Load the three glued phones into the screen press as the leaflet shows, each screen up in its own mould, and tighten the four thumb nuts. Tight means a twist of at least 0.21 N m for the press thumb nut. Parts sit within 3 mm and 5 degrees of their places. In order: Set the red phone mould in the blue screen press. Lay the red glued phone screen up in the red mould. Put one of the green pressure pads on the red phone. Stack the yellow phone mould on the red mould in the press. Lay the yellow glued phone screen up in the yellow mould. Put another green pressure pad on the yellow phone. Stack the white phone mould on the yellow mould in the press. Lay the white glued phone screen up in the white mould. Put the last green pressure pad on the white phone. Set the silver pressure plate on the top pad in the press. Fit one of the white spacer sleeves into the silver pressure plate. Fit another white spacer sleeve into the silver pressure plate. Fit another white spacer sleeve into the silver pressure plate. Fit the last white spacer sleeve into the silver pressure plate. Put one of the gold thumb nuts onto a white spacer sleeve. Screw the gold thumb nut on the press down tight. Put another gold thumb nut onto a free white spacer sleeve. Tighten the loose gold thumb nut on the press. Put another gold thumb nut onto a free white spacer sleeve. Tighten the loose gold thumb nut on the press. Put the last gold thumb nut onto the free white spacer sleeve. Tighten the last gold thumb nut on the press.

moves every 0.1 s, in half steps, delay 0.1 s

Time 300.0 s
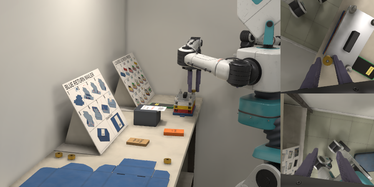C513 R639606757500600500597500478054e700551799 L576616777500600500407500464035e556559705

R453500457 L494448496
R447500451e419474493 L475440471501496502500
R454500459e435478491 L453448445501494502500
R472498476e462492494 L433470426500492500500
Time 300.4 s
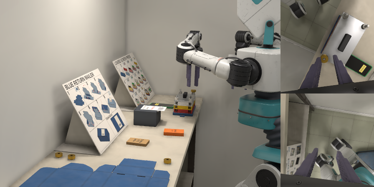C513 R631606750501600500597499478054e687548799 L574608775500600500407500463035e554555703

R491500493 L423492415499490498500
L421504409499488498500e428508411
L421504409497488499500e439504407
L421504409498488501500
